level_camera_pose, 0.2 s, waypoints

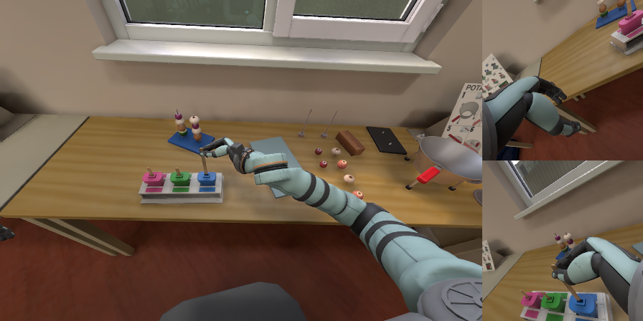R -90 352 326, -95 32 1, 4 10 99, 0, tips 12 33 104, 18 42 105, 3 45 104. L -495 418 90, 13 99 5, 31 1 -95, 45, tips 13 -10 104, 18 -68 105, 4 -68 105. Base. Head -12 40. Camera 551, 3 76 64, 100 -4 0
R477588331405532501504510599000t500500500i500500500m500500500 L376605273513599505531501405045t500500500i500500500m500500500 B500500500 E500500

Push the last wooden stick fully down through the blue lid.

Rt502512496i499497498m500496498 Lm500501500
